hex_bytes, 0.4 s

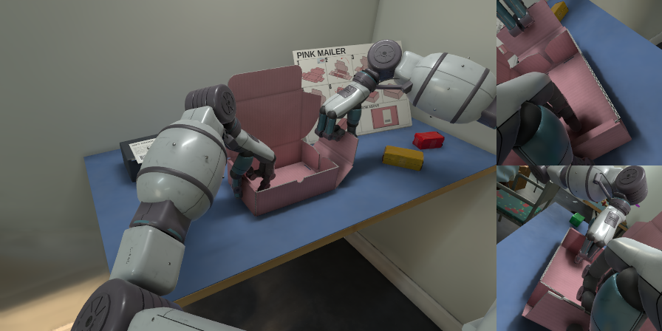R 220 445 792, -14 99 -6, -90 -15 -41, 4, tips 24 19 135, 29 43 105, 8 43 103. L 6 513 685, -12 99 -6, -87 -13 -48, 27, tips 21 -24 153, 22 -89 154, 9 -55 93. Base. Camera 541, 0 54 84, 100 0 0

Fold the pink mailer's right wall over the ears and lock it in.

8017FB7989A97E9800FFF8008008007F47C97F87F37F77F8800800800800800800BA28008008008008008008008008007FE806806
